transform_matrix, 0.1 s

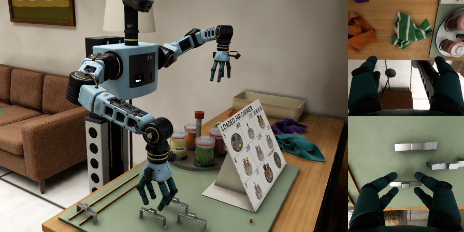R 518 -475 78, 0 0 -100, 100 -3 0, 34, tips 19 -25 131, 19 25 131, -19 25 131, -19 -25 131. L 363 324 310, 0 0 -100, 0 -100 0, 112, tips 19 66 131, 19 -66 131, -19 -66 131, -19 66 131. Base. Camera 973 -1160 611, -48 82 -31, 86 52 3
right matrix: 0.032 0.999 -0.002 0.518 0.999 -0.032 -0.001 -0.475 -0.001 -0.002 -1.000 0.078; gripper: 0.034; thumb: 0.019 -0.025 0.131; index: 0.019 0.025 0.131; middle: -0.019 0.025 0.131; ring: -0.019 -0.025 0.131
left matrix: 1.000 0.000 -0.002 0.363 0.000 -1.000 -0.001 0.324 -0.002 0.001 -1.000 0.310; gripper: 0.112; thumb: 0.019 0.066 0.131; index: 0.019 -0.066 0.131; middle: -0.019 -0.066 0.131; ring: -0.019 0.066 0.131
base: 0.000 0.000 0.000

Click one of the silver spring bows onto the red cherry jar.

right matrix: 0.031 1.000 0.002 0.518 1.000 -0.031 -0.001 -0.474 -0.001 0.002 -1.000 0.062; thumb: 0.019 -0.025 0.132
left matrix: 1.000 -0.001 -0.002 0.363 -0.001 -1.000 -0.001 0.324 -0.002 0.001 -1.000 0.310
